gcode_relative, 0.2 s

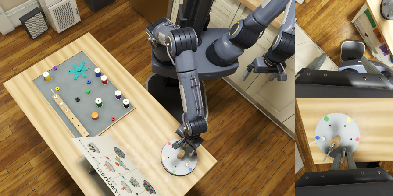R 545 -87 88, 0 0 -100, -72 -69 0, 18. L 319 205 294, 0 0 -100, 0 -100 0, 110. Base. Camera 874 -314 1185, -45 5 -89, 1 100 5

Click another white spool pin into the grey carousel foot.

T1 G91 G1 X-2.1 Y-5.9 Z34.4
